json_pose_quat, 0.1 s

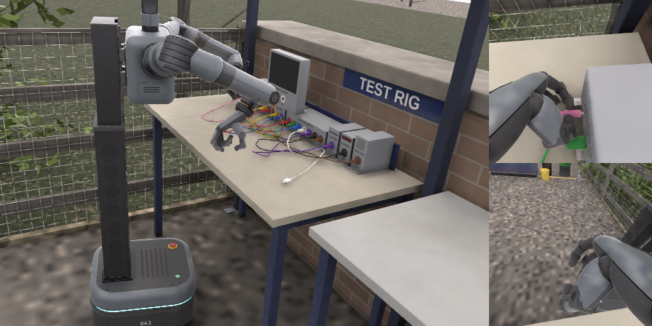R 278 -436 991, 4 -47 -88, -97 19 -15, 18, tips 17 23 108, 26 71 109, 6 44 75, -13 40 67. L 554 541 876, 55 -11 -83, 51 -74 44, 0, tips 14 -35 107, 25 -55 109, 6 -45 63, -14 -43 56. Base. Camera -26 -1766 1568, 24 88 -41, 97 -23 7
{"right": {"position": [0.278, -0.436, 0.991], "rotation": [0.133, 0.604, -0.759, 0.205], "gripper": 0.018, "thumb": [0.017, 0.023, 0.108], "index": [0.026, 0.071, 0.109], "middle": [0.006, 0.044, 0.075], "ring": [-0.013, 0.040, 0.067]}, "left": {"position": [0.554, 0.541, 0.876], "rotation": [0.152, 0.898, 0.327, 0.252], "gripper": 0.000, "thumb": [0.014, -0.035, 0.107], "index": [0.025, -0.055, 0.109], "middle": [0.006, -0.045, 0.063], "ring": [-0.014, -0.043, 0.056]}, "base": [0.000, 0.000, 0.000]}

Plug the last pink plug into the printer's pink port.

{"right": {"position": [0.279, -0.436, 0.990], "rotation": [0.134, 0.604, -0.759, 0.204], "thumb": [0.017, 0.022, 0.108]}, "left": {"position": [0.560, 0.542, 0.880], "rotation": [0.151, 0.898, 0.325, 0.257], "thumb": [0.019, -0.047, 0.102], "index": [0.024, -0.042, 0.101]}}
